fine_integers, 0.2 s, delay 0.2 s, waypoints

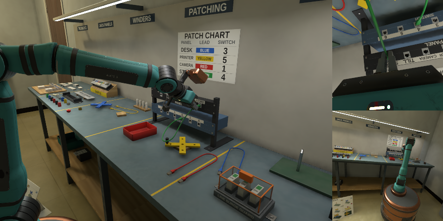R 381 -682 1010, 54 -54 -65, 70 71 0, 6. Base. Camera -507 -620 1284, 95 7 -31, 7 -100 0
38098,-68154,101022,8756,21341,-4061,611,0,0,0

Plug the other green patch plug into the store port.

38755,-68908,100822,8768,21319,-4058,0,-64,-60,4
